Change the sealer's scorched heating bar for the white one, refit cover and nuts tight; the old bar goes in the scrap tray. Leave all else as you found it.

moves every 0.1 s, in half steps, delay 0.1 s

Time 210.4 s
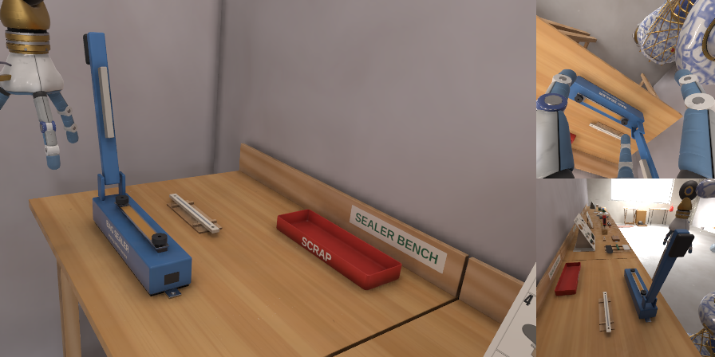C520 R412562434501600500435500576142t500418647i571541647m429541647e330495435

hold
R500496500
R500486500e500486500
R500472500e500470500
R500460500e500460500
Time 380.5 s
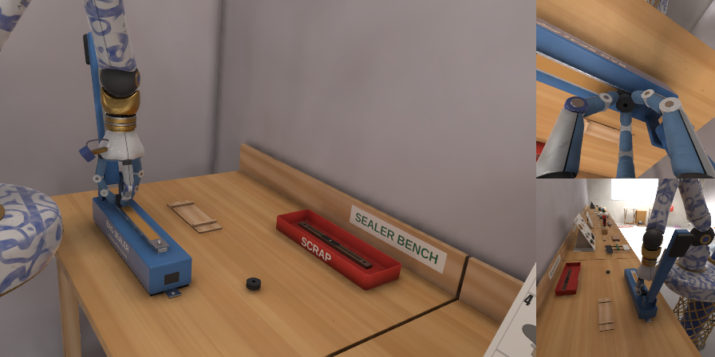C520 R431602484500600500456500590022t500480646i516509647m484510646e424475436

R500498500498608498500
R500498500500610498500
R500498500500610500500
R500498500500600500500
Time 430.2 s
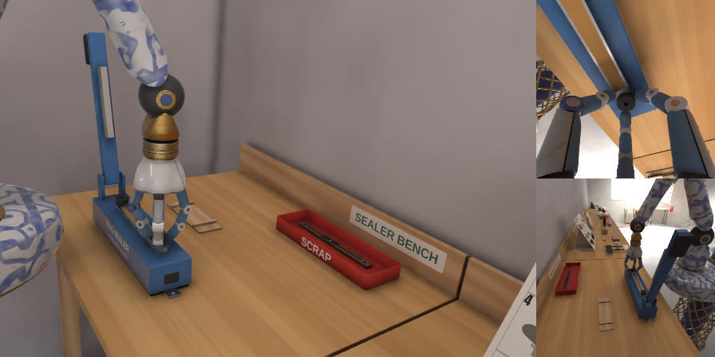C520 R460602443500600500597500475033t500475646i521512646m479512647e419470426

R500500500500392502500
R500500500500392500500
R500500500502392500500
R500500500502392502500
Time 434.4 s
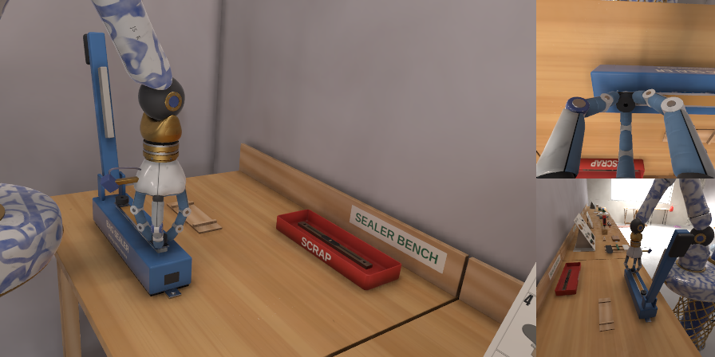C520 R460602443500600500499500600022t500482646i517510646m484510646e425472414

R500498500500606500500
R498498500500608500500
R498498500500608500500
R500498500498608500500
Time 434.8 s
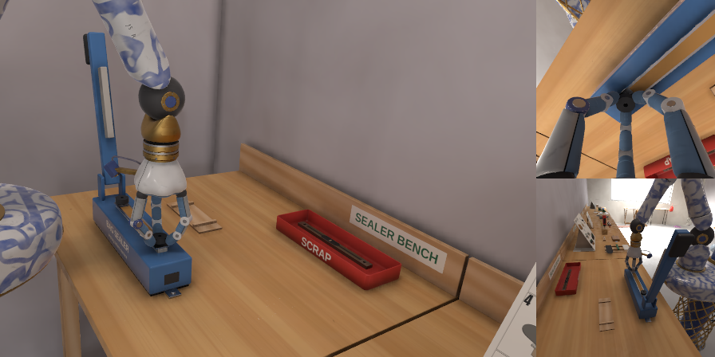C520 R460602443500600500572500569022t500481646i517510646m484510646e422471420

R500498500498606500500
R498498500500606500500
R498498498500608498500e493498514
R500498500498608500500
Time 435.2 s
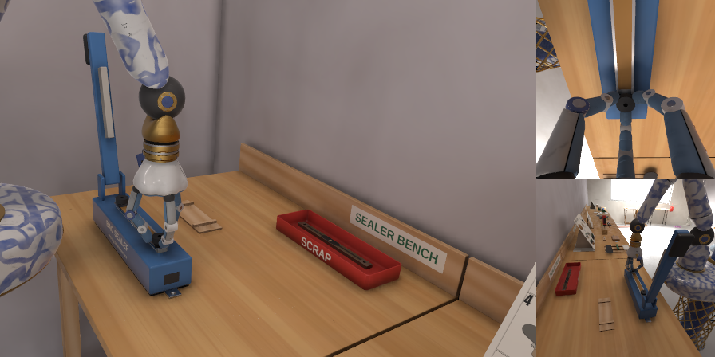C520 R460602443500600500600500496022t500481646i517510646m484510646e421471425

R500498500500606500500
R498498500500606498500
R498498500498608498500m509491495
R500498500498608500500
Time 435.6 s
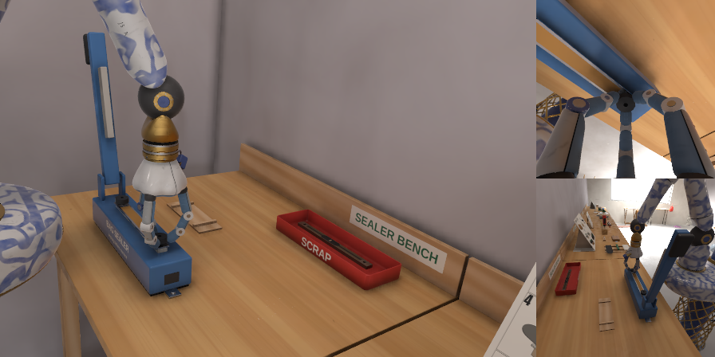C520 R460602443500600500565500424022t500481646i517510646m484510646e419471429

R500498500500606500500
R498498500500606500500
R498498500498606500500
R500498500498608500500
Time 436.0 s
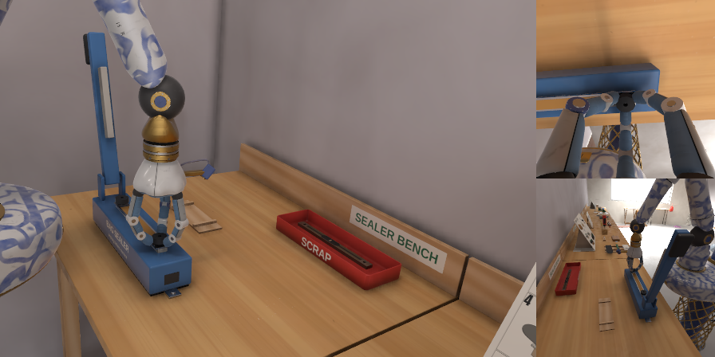C520 R460602443500600500491500400022t500481646i517510646m484509646e417471435

R500498500498608498500
R500498500498600498500
R500498500500562500500
R500498500500522500500
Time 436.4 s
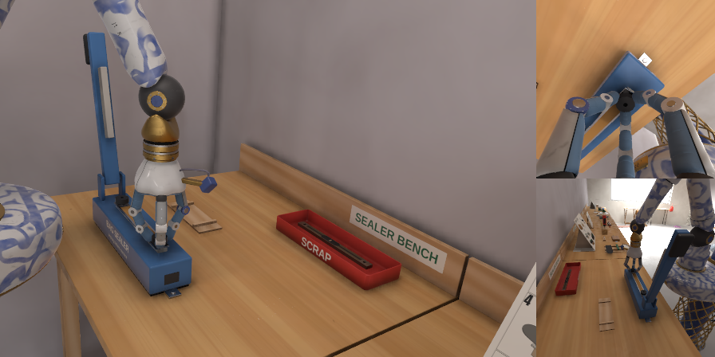C520 R460603443500600500425500434022t500481646i517510646m484509646e415472441

Rt500507497i492496497m507492496
Rt500506497i494497497m505493496
hold
hold
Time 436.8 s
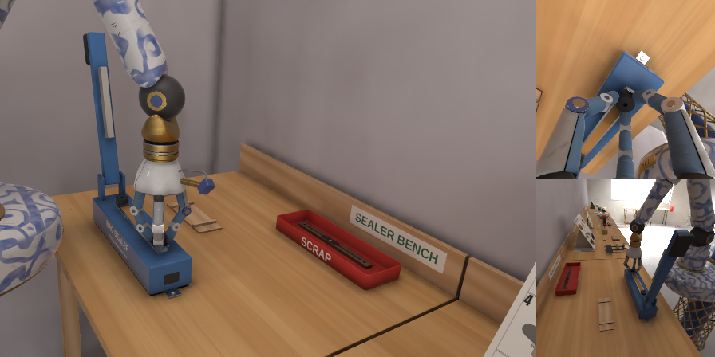C520 R460602443500600500422500437022t500481646i517510646m483509646e415472441

Rm506493497
R500496500
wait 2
R500496500500498500500t500505498i495498498m504495497
R500496500500490500500t500502499i498499499m501498499e500498488
R500496500500452500500t500499500i501500500m499500500
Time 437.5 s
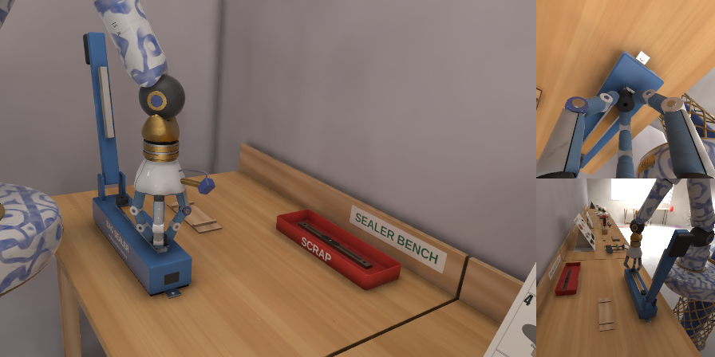C520 R460602443500600500423500436022t500481646i517510646m483509647e415472441

R500494498502412500500i501500500m499501500
R498496500502394500500t500498500i502500500m499502500
R498500500500392500500t500498500i503501500m498502500
R500500500500392500500t500497500
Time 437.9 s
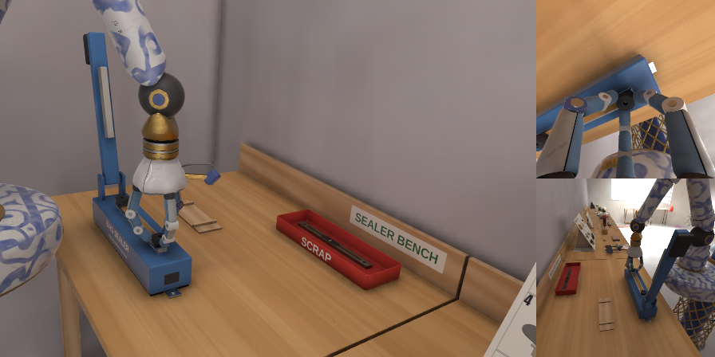C520 R460602443500600500459500409025t500479647i518511646m481509647e416471436

R500500500500392502500i502501500m498501500
R500500498500394502500m498502500
R500500500502392502500t500499500
R500498500502392500500
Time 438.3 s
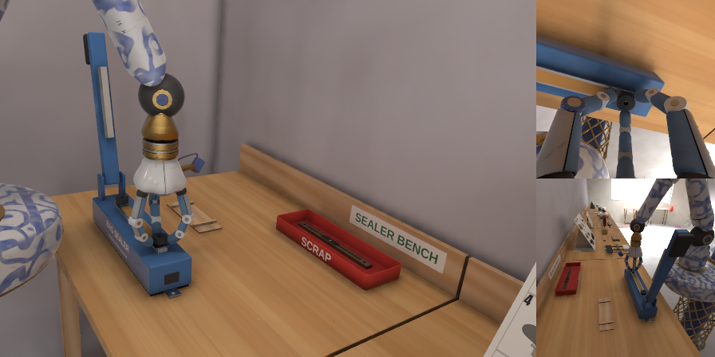C520 R460602443500600499547499412031t500476647i521512646m479511647e417471432

R500498500502392500500
R500500500500392500500i501501500
R502500500500392502500
R502500500500392502500
